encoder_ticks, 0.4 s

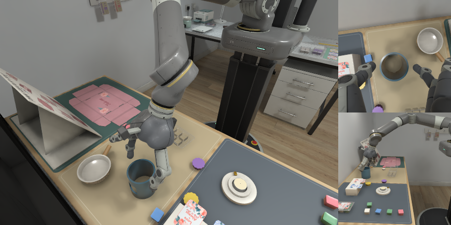R joints 31 75 64 85 -112 67 139, 783 43 101, 36 -10 -93, -18 -98 3, 98, tips 0 -62 176, 30 123 159, 0 60 178, -30 123 159. Torso joints 833. Base. Camera 954 297 535, -58 -51 -63, -66 75 0
2404,2897,2771,3015,774,2810,3629,98,0,-62,176,30,123,159,0,60,178,-30,123,159,833,0,0,2048

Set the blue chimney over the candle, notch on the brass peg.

2399,2913,2758,3009,763,2795,3642,86,0,-57,176,30,125,157,0,52,178,-30,125,157,833,0,0,2048
